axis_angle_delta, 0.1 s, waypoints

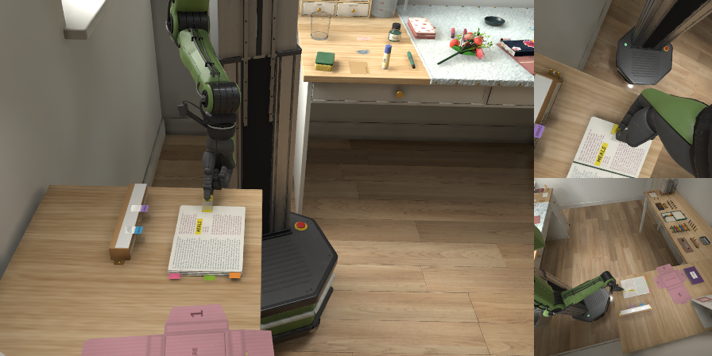R 357 -268 38, 66 -41 -63, -52 36 -78, 0, tips 15 40 124, 16 54 125, 6 45 63, -10 43 56. Base. Camera 1324 -504 827, -75 29 -60, 34 94 3

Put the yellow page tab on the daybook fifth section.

position: 0.0 0.0 0.0; rotation: 0.25 0.07 -0.97 0.7; thumb: 0.0 -0.2 0.0; index: -0.1 0.3 0.0; middle: 0.0 0.0 0.0; ring: 0.0 0.0 0.0
base: 0.0 0.0 0.0
